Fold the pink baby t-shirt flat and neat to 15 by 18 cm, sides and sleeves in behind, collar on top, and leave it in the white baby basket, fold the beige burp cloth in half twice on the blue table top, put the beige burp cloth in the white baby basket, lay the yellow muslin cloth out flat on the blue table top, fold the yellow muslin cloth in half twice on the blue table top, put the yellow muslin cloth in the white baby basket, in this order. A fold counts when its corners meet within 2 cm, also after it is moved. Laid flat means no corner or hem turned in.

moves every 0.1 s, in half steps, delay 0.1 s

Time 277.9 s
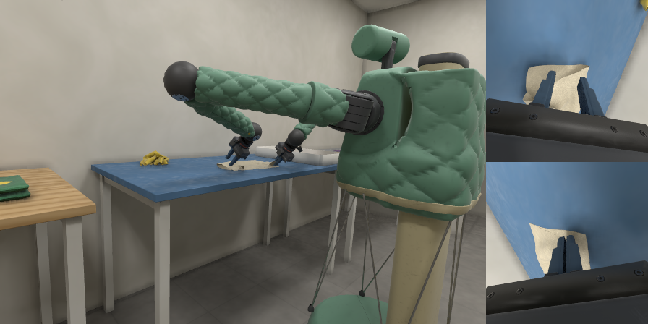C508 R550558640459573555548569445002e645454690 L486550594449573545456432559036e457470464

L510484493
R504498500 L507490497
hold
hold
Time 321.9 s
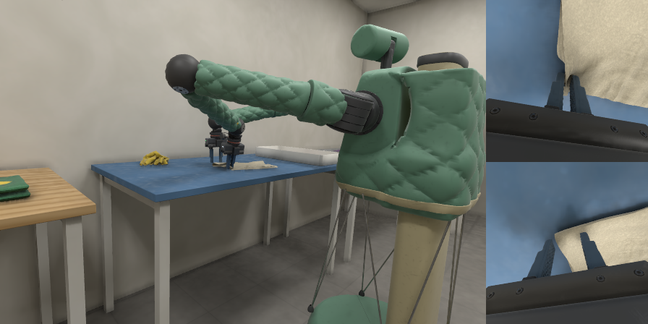C508 R467556617502600502585497553042e583471658 L487560594488597519585500553011e458464471

hold
R504500498
R503504496
R503510496
R502514495
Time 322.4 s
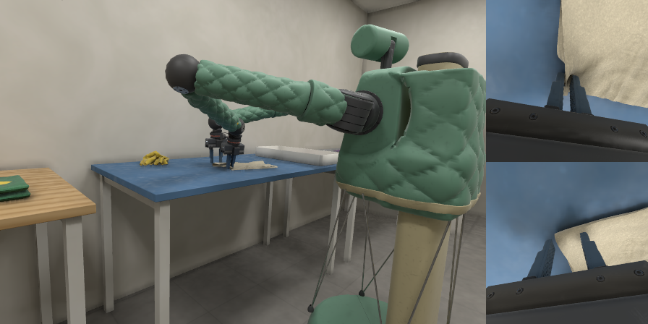C508 R467557617502600502585497553042e583472658 L487560594488597519585500553011e458464471

R502514495
R503510496
R504506498e489514490
R504504498
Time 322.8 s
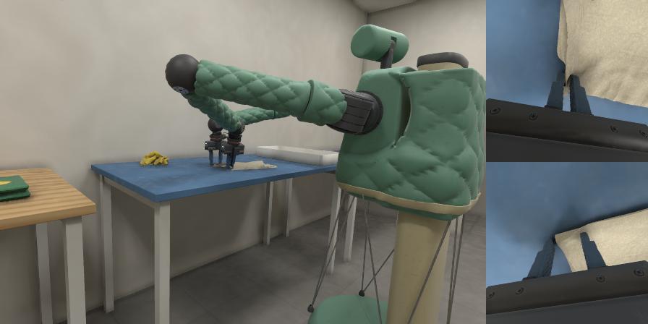C508 R467560616502600502585497553042e582473658 L487560594488597519585500553011e458464471

R504502498
R502502499500500500496
R503500501
R505498502500500500493
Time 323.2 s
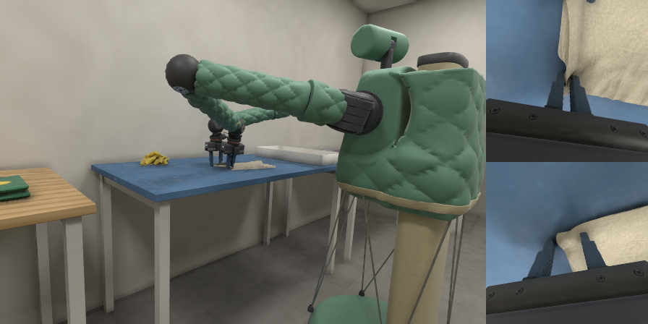C508 R467561616502600502585497553038e582473657 L487560594488597519585500553011e458464471

R508498503
R508498503500500500496
hold
R505498502502500499496
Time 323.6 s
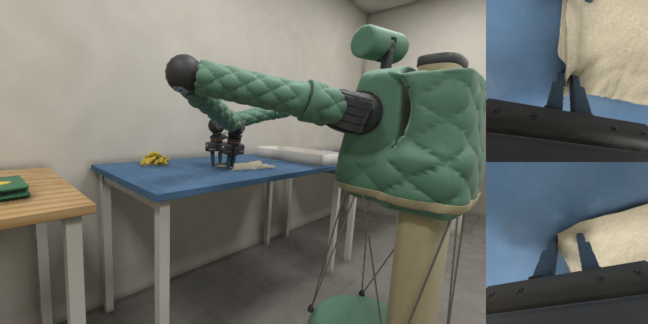C508 R468561617503600502585497553030e582473658 L487560594488597519585500553011e458464471

R508498503
R507498501499500498496
R506496504
R506498504500500500496
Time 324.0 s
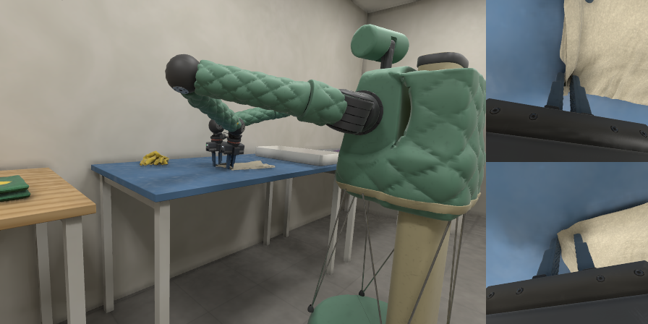C508 R469561617504600502585496553023e583473658 L487560594488597519585500553011e458464471

R508498503
R507498501500500500495 L504496498
R505498502
R506498504500500500495
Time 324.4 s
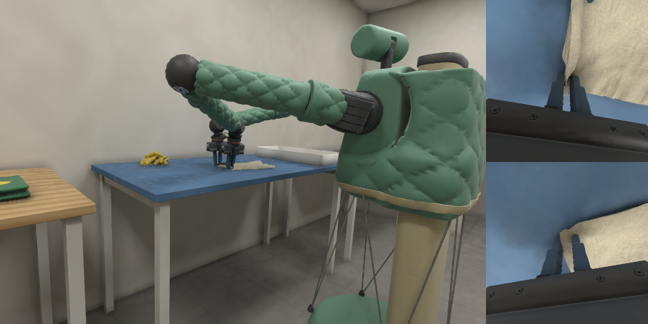C508 R470561618504600502584496553016e583473659 L487560594488597519585500553011e458464470

R506496504
R506498504499500503496
R506498504
R508498503497500504494
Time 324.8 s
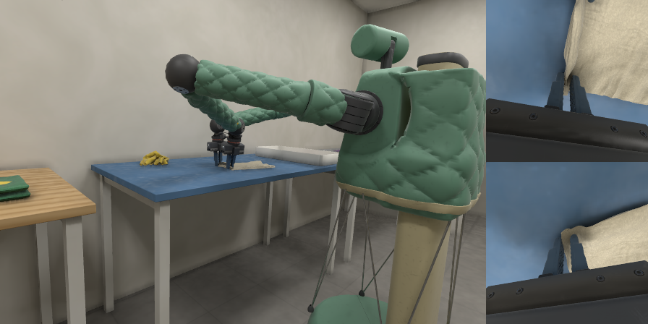C508 R470561618503600502584497553012e584473660 L487560594488597519585500553011e458464470

R507496501498500505494
R505498502498500505500
hold
R503496501498500501500
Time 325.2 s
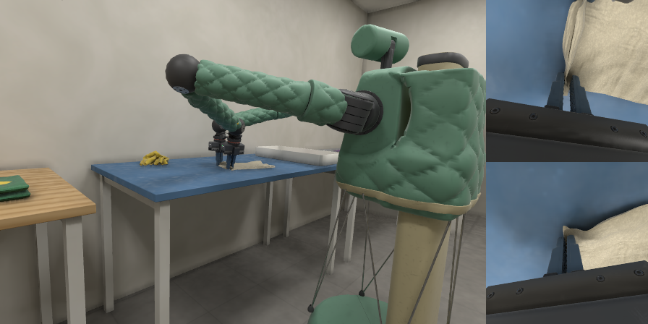C508 R471561619500600500584500553003e586473662 L487560594488597519585500553011e458464470

R504494500497500499500
R504494500495500498500
R503492501491500495500e489516492
R503492501490500494500
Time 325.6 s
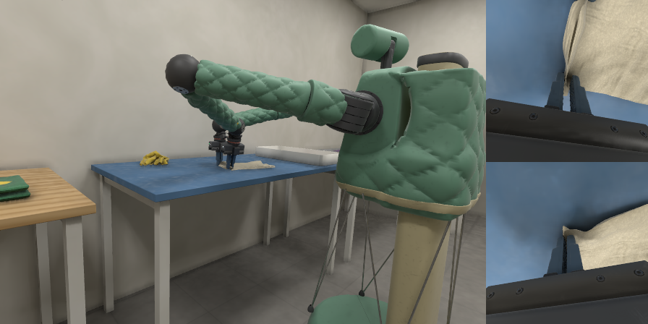C508 R471560619501600497584500554003e587474662 L487560594488597519585500553011e458464470

R502492499491500495500
R502496499494500496500
R503496501496502497500
hold
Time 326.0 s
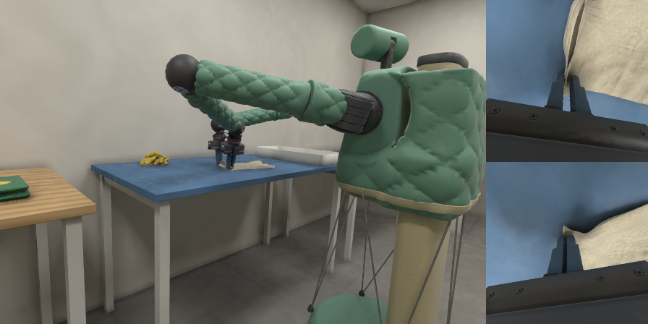C508 R471560619505600492585500553003e586476662 L487560594488597519585500553011e458464470

hold
R504490500 L504492500
R508484503499500503500 L505484502499500503500
R512476506 L509474505497502504500
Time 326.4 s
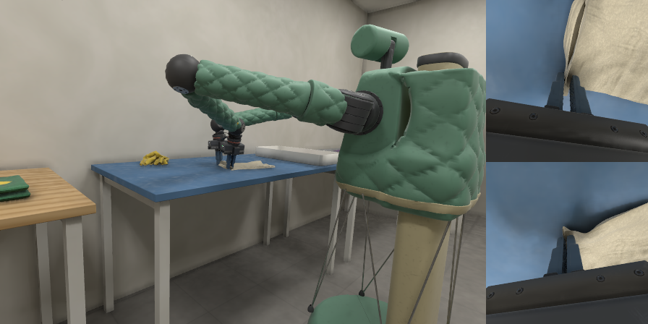C508 R471559619505599491585500553003e587475663 L487559594488597519585500553011e458463471

R516470510497502504500 L512466507497502504500
R518466509497502504500 L515462508497502504500
R520464510498502505500 L518460509495500504500
R521462512496502506500e521494517 L518460509495500504500
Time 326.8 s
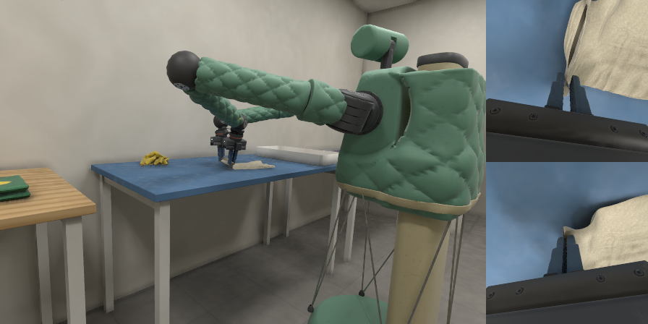C508 R474553621502599490585503552003e593472667 L489552596486597517585504552011e459459474

R522464514495502504500e520494515 L519464511495500504500
R525464515496502506500e524496517 L521464512494500505500e506474539
R527466514494500507500e527498520 L525466515494500507500
R531466518495500509500e534504526 L531464518494498507500
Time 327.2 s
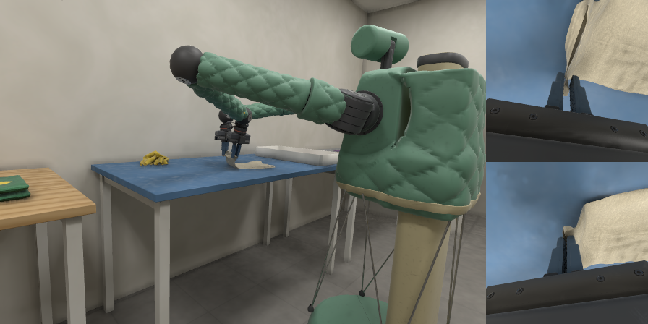C508 R479545624497599487586509551003e601468673 L493545599482597513585509552011e460453480

R536466520495500509500e540504528 L534466519493498508500
R539468521494500510500 L537466522492500511500
R539470521492500511500 L540470523493498512500
R537476522492502511500 L542478522494498512500
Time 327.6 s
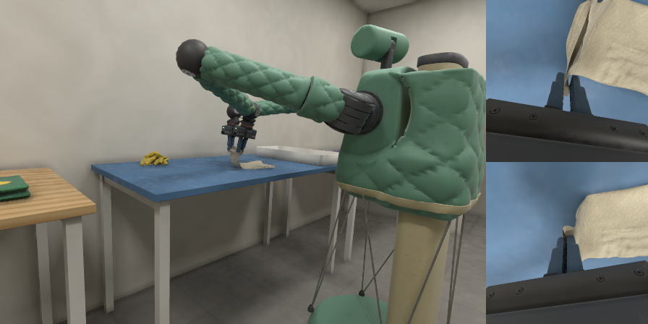C508 R488538629489598482585519550003e613467680 L502537604474596507583519552011e463445493

R537484522494502512500 L539486521494498510500
R536492520494500512500e545516525 L535492519494498510500
R536498520492500511500 L535496519492498511500
R536502520492500511500 L536500520492500511500e523486576
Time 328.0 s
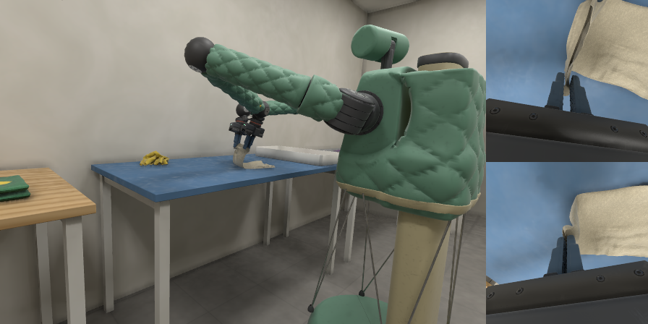C508 R494536633482596478583527548003e625469687 L508536608467594503581527552011e467441506

R536504520494500510500 L537504522494500510500e525488577
R536504520494500512500 L537506522494498510500
R536504520494502512500 L536506520492498511500
R534508521494502510500 L535508519494500510500
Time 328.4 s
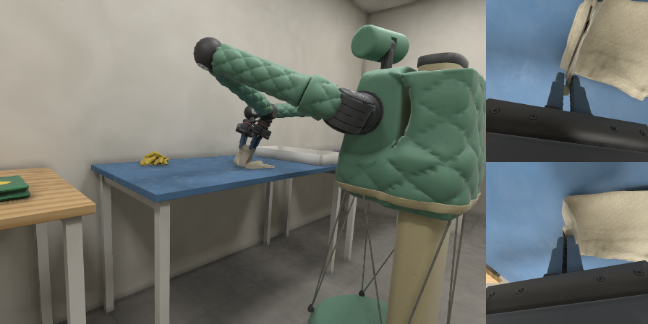C508 R503538639473592473581537546003e638474692 L517538613459591496578537551011e472437521

R534510519492500511500e545532516 L535508519494500512500
R533512518494500510500 L533510518494498510500
R533512518494500510500 L533514518494498510500
R530516517494500510500 L533518518494498510500
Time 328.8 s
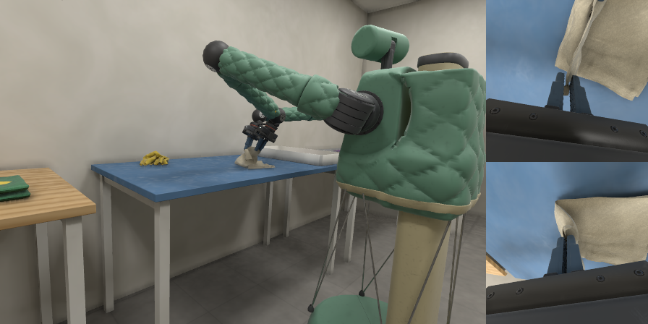C508 R509541643467589469578545544003e650479696 L523540617453588492575545550011e479436535

R532522516494500510500 L533522518494498510500
R530524517494500510500 L530524517495500509500
R529524515495502509500 L527524514495500509500
R524520513497502508500e531524505 L523520511494498507500
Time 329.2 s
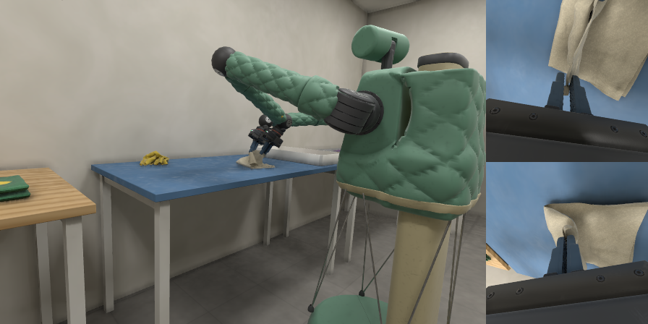C508 R516546647460584464574553541003e661486698 L530545622447584487571552548011e485439549

R520520510496500506500 L522520509495498504500
R518516509496500506500 L518518509497500504500
R515516508498500505500 L515516508497500504500
R515516508497500504500 L517514507497500504500
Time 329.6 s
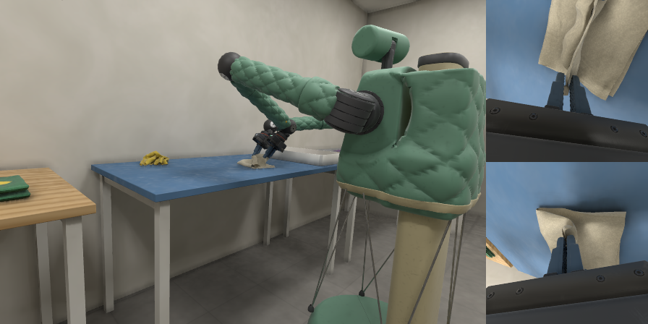C508 R520551650456581462572557539003e667490699 L534550625444581484568557546011e490441557

R514514507497500504500 L517514507497500504500
R514514507497500504500 L514514507497500504500
R512514506499500503500 L512514506497498504500e519514531
R511512504499500503500 L509512505e517514527
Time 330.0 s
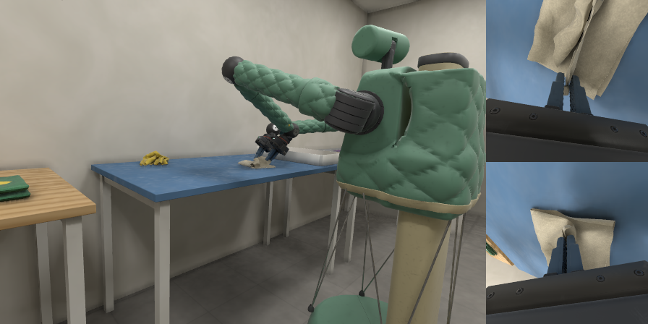C508 R524555652454579460570560538003e672494699 L538554627441579482566560545011e494443563

R508508503499500503500 L510508502499500503500e513516523
R505506502 L506504499
R504502500 L503502501
L502500499500500500500
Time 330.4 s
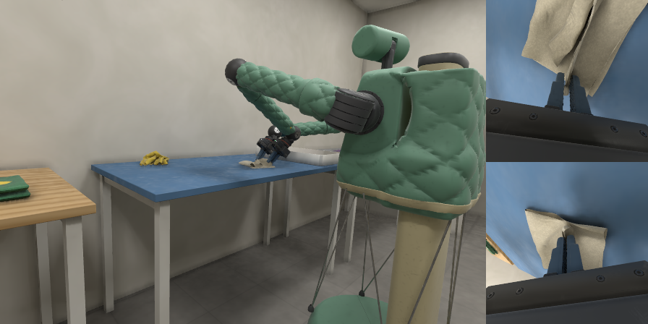C508 R525557654453578460569561538003e674495699 L539556628440578481565561545011e495444565

hold
hold
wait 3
R498498496 L498498496
hold
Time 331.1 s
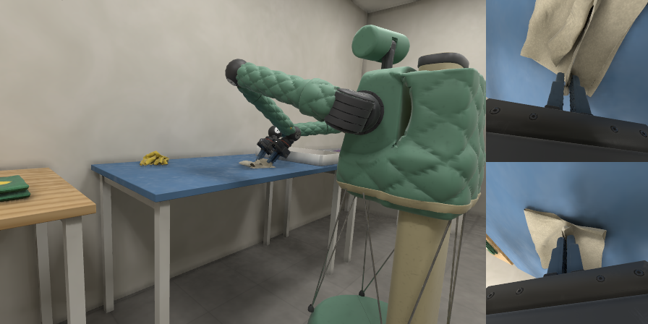C508 R525557653453578460569561538003e674495699 L539556628440578481565561545011e495445566

hold
hold
L503498496
R501498497 L505498497
R503500496 L511498499
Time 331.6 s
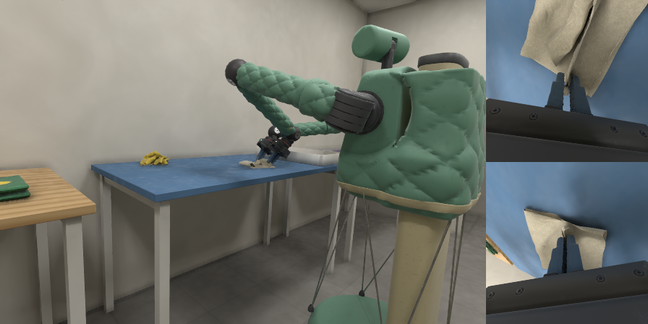C508 R525557653453578460569561538003e674495699 L540557628440578481565561545011e496445566

R505502496 L513500500
L511500499
R502500499 L505498497500500500510
L500496496500500500507
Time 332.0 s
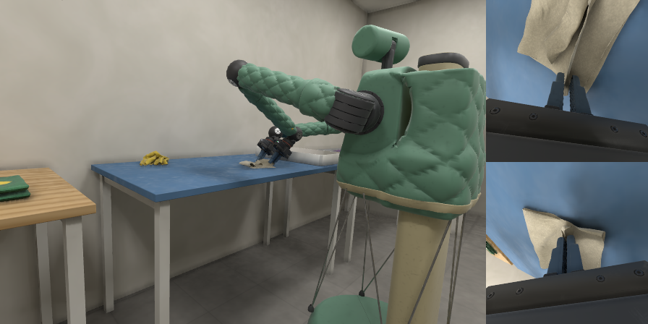C508 R526558653453578460569561538003e674496699 L542557628440578481565561545011e497445567

R501498497 L497494495500500500513
L496494495
L496494495500500500512
L495492494
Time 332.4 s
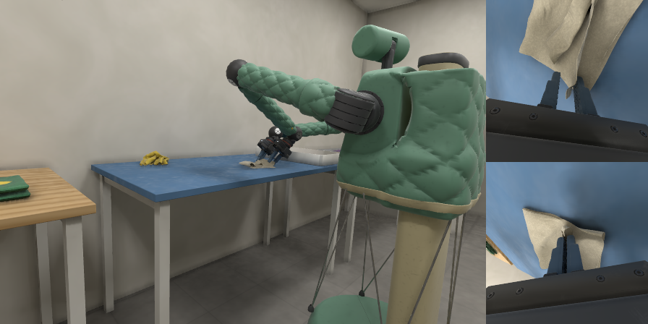C508 R526558653453578460569561538003e675496699 L541556628440578481565562544030e496445567

L497492493
L501492497
L506492499
L511488499
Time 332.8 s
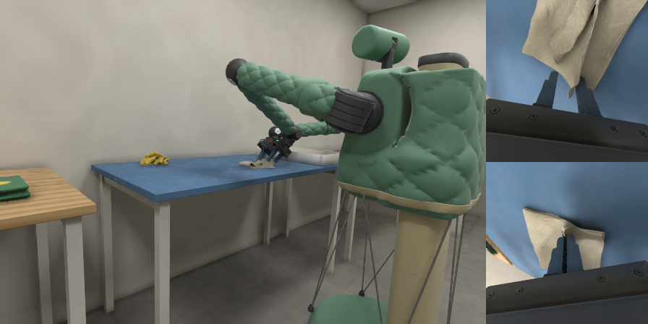C508 R526558653453578460569561538003e675496699 L542555627440578481565562544030e496444566

L512484501
L514480502
L514480502
L512480501
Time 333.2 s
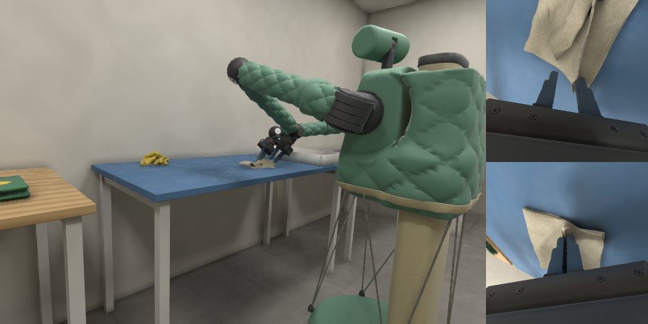C508 R526558653453578460569561538003e675496699 L544552628440578481565562544030e498442567

L506482499
L499484498503500496500
L491486495506500495500
L483486493511502490500
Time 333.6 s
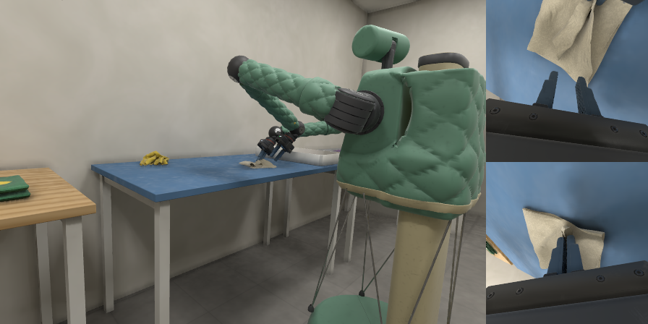C508 R526558653453578460569561538003e674496699 L544549628441579482566559546030e496440564

L479486492515504486496
L472484491518504482500
L468484489521504479494
L464486490523504478500
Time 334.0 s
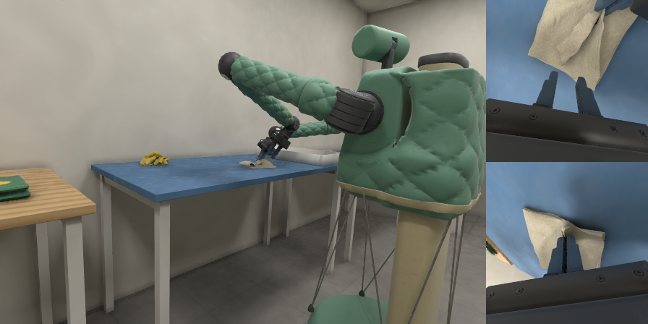C508 R526558653453578460569561538003e675496699 L538546627452588495574544551024e485441550

L464486490523504478500
L466488490523504478500
L469490490521506479497e450528418
L472490491520504482500e458528425
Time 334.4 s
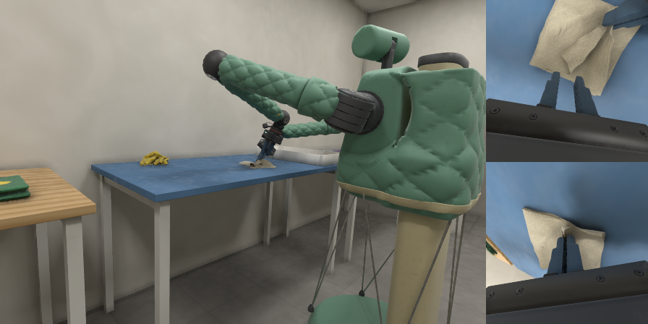C508 R526558653453578460569561538003e675496699 L531544625467594512582522553021e473445530

L476490491517502485500e469528439
L481494493512502488500
L488494494507502492500
hold
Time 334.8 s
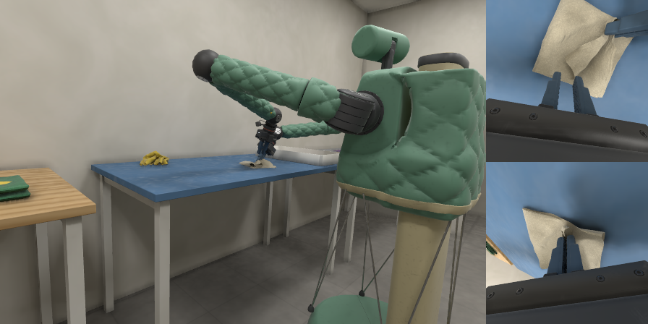C508 R526558653453578460569561538003e675496699 L527543624476595521584509553021e467448518

L499498498
hold
hold
L496502497498502496496
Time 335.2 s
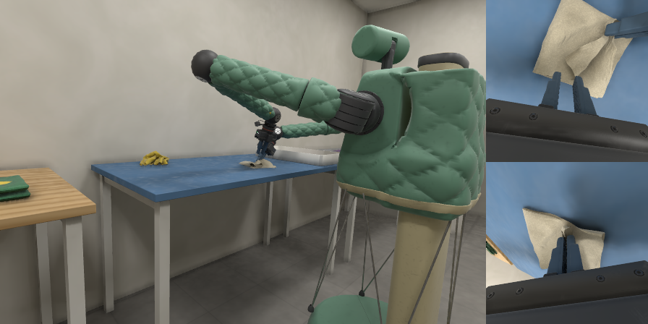C508 R526558653453578460569561538003e675496699 L526543624476595521584509553021e467448518

L491508495495504494489
L486518493492506488500
L484526494489508485500
L481532493488508484497
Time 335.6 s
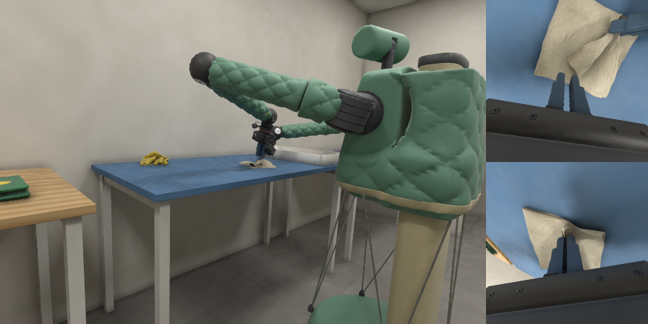C508 R526558653453578460569561538003e675496699 L524547624485597516587505549010e465453515

L481530493489508485491
L484528494490506489500
L492524497494504492500
L497522499497502495500
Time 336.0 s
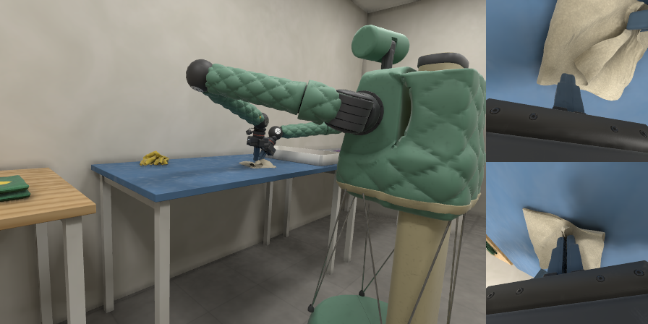C508 R526558653453578460569561538003e675496699 L520554623494599510589501545000e463459514

L501520497
L502516499e500514513
L504516500e501512517
L504512500e504510518
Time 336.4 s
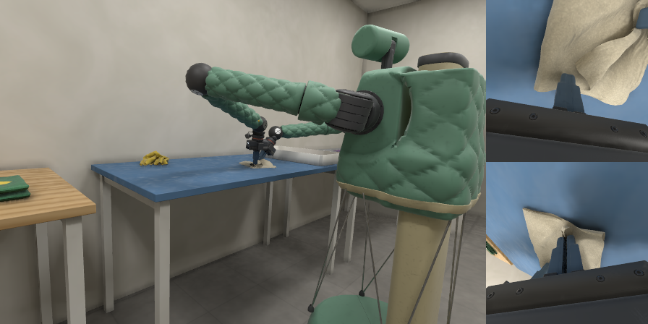C508 R526558653453578460569561538003e675496699 L521558623495599509590500544000e463461515

L505508502e502512514
L506500504
L509498505
L513498505500502500500
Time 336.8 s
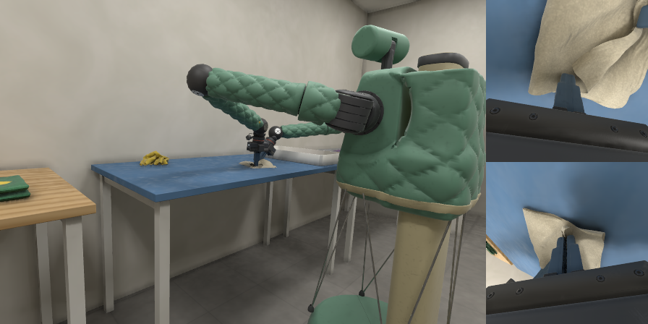C508 R526558653453578460569561538003e675496699 L522560624495599509590500544000e463462517

L516498506
L519498507500502500500
L519498507500502500500
L519496507500504500500
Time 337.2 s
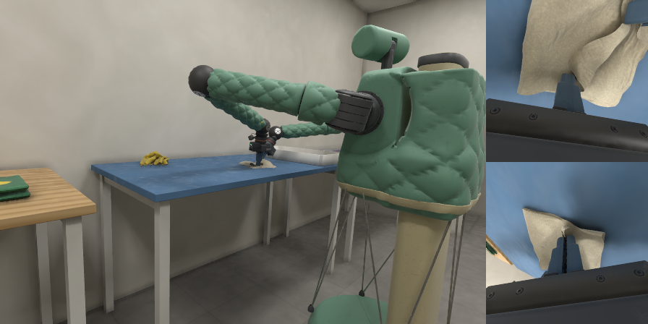C508 R526558653453578460569561538003e675496699 L526560626495599509590500543000e464462521

L520496506
L520498506500504500500
L518498505
L518496505502504499500
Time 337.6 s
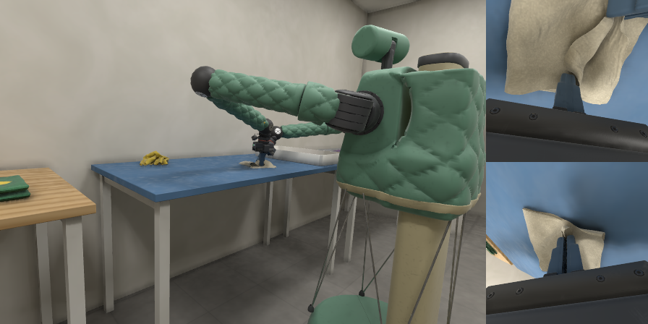C508 R526558653453578460569561538003e675496699 L531560628496599509592500540000e466462525

L520496504502504499500
L521498503500504500500
L522498505500506500500
L522498505500506500500
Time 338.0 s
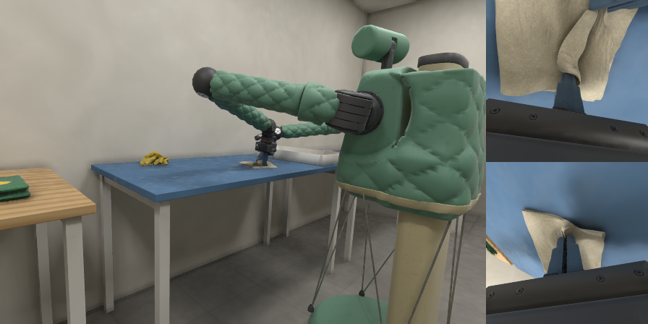C508 R526558653453578460569561538003e675496699 L535560630496599509593500537000e467462528

L521498503500504500500e509502524
L521498501500504500500
L521496503
L521496503500502500500
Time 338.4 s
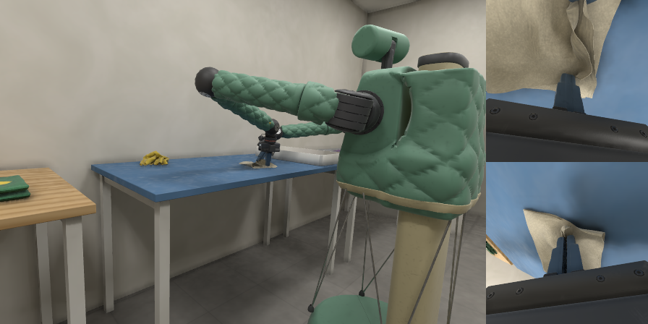C508 R526558653453578460569561538003e675496699 L539560631496600509594500534000e469461532

L521498503
L521498501502502499500
L522498500
L523498502503500501500
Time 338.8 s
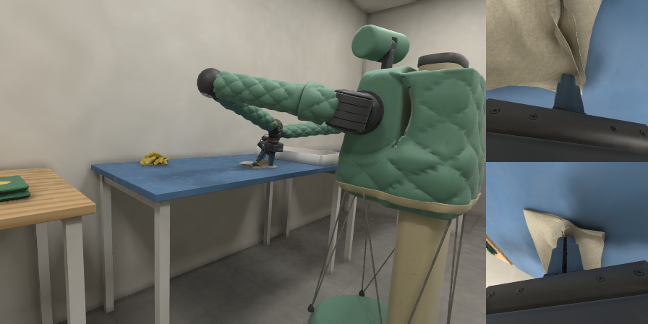C508 R526558653453578460569561538003e675496699 L544560632497599510594500533000e470462535

L525498501
L522498500503500501500
L521498499503500501500
L520498499503500501500
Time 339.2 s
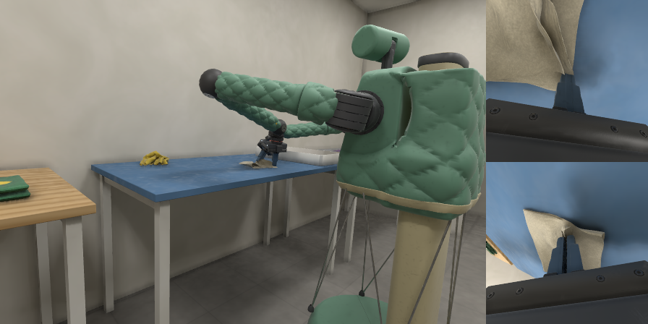C508 R526558653453578460569561538003e675496699 L549560633496599512594500533000e472461539

L517496499503500501500
L514492498503498501500
L513486498503498501500
L512478497503498501500
